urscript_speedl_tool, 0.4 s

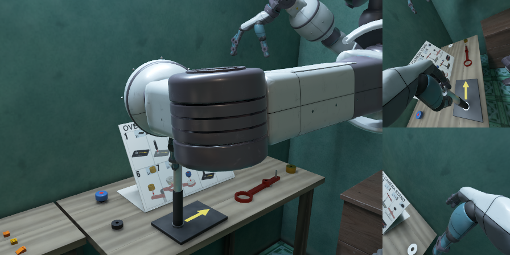R 244 159 1511, 0 100 0, -86 0 51, 119, tips 21 -14 152, 34 130 154, 9 130 155. L -34 402 943, 0 100 -1, -29 -1 -96, 19, tips 22 -36 153, 34 -75 155, 9 -76 154. Camera 627, 0 31 95, 100 -1 0

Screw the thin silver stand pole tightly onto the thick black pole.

speedl(in_tool([0.001, 0.000, 0.000, 0.00, 0.00, 0.00]), a=5) # right
rq_move(0) # right
set_thumb([0.000, 0.000, 0.000]) # right
set_index([0.000, 0.000, 0.000]) # right
set_middle([0.000, 0.000, 0.000]) # right
speedl(in_tool([-0.002, 0.002, 0.001, -0.01, 0.00, 1.78]), a=5) # left
rq_move(252) # left
set_thumb([0.001, -0.021, -0.008]) # left
set_index([0.000, 0.011, -0.003]) # left
set_middle([-0.001, 0.012, -0.004]) # left
